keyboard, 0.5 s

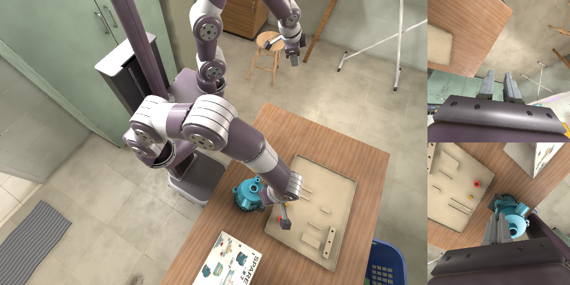R 176 720 124, 0 100 0, -96 0 -26, 5. L 327 583 676, 43 90 9, 14 -16 98, 24. Base. Camera 1004, -3 89 45, 100 3 0

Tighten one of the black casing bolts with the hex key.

R> w1 q3 x5
